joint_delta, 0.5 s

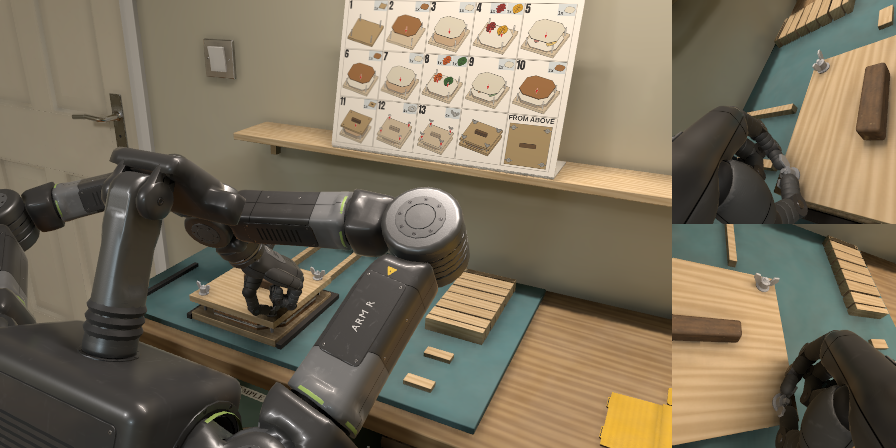R joints 148 14 -89 114 97 -102 133, 453 4 63, -2 14 -99, 83 -55 -9, 1, tips 10 34 107, 19 57 108, 6 44 67, -10 42 59, -22 41 53. L joints 136 54 -94 102 108 -53 -5, 602 148 62, 13 -13 -98, -58 79 -18, 2, tips 23 -35 106, 18 -59 110, 6 -45 63, -10 -43 56, -22 -41 51. Torso joints 56. Base. Camera -239 -512 578, 80 46 -39, 49 -87 -1

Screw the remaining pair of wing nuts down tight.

R500499501500501499501499t509512493i502490494m500501497r500500498l500501498 L471492534468550470392498t497490495i502511491m500501500r500500500l500500500 B500500500
